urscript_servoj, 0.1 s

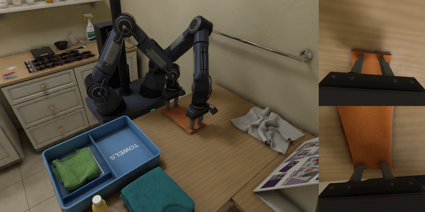R joints -75 50 -24 105 10 45 49, 272 127 24, 0 0 -100, -1 -100 0, 46. L joints 0 38 17 101 -38 54 40, 464 128 23, 0 0 -100, -1 -100 0, 44. Torso joints 450. Base. Camera 966 -480 733, -64 48 -61, 60 80 0
servoj([-1.3149, 0.8795, -0.4103, 1.8375, 0.1812, 0.7768, 0.8547]) # right
rq_move(148) # right
servoj([-0.0077, 0.6687, 0.2989, 1.7638, -0.6690, 0.9427, 0.7036]) # left
rq_move(154) # left
set_torso([0.450])
set_base([0.000, 0.000, 0.0000])

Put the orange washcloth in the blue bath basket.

servoj([-1.3065, 0.8953, -0.4043, 1.8378, 0.1848, 0.7636, 0.8501]) # right
servoj([-0.0068, 0.6828, 0.2918, 1.7656, -0.6763, 0.9270, 0.7077]) # left
rq_move(142) # left
set_base([0.000, 0.000, -0.0003])
